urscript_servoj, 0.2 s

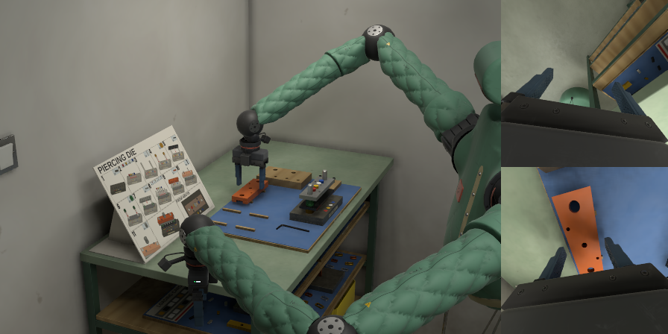R joints -37 118 15 104 107 -61 -43, 692 -584 58, 0 0 -100, -91 42 0, 72. L joints 71 33 -75 95 74 -96 59, 814 91 -3, 0 0 -100, 0 -100 0, 110. Torso joints 586. Base. Camera 682 1642 960, 0 -94 -35, -100 0 0
servoj([-0.6500, 2.0622, 0.2620, 1.8127, 1.8762, -1.0622, -0.7500]) # right
rq_move(88) # right
servoj([1.2380, 0.5695, -1.3025, 1.6605, 1.2929, -1.6719, 1.0382]) # left
rq_move(0) # left
set_torso([0.586])
set_base([0.000, 0.000, 0.0000])

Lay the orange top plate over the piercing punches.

servoj([-0.6781, 2.0638, 0.2646, 1.8097, 1.8665, -1.0395, -0.7459]) # right
set_base([0.000, 0.000, 0.0001])
